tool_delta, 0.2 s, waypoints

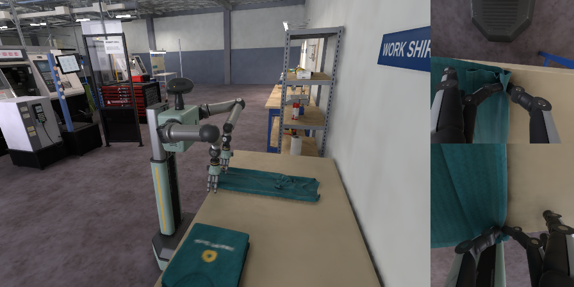R -24 800 1300, -1 100 -4, -32 -4 -95, 0, tips 0 -11 143, 23 78 145, 0 6 144, -23 78 145. L 54 801 1528, -3 99 -10, 31 11 94, 0, tips 0 13 143, 23 -86 142, 0 -4 141, -23 -78 145. Base. Camera 822, -1 36 93, 100 3 0

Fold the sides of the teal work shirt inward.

R484503501500500499500t500526484m500463472r500500500 L519498501500500500500t500475486i500497498m500531479r500499500 B500500500
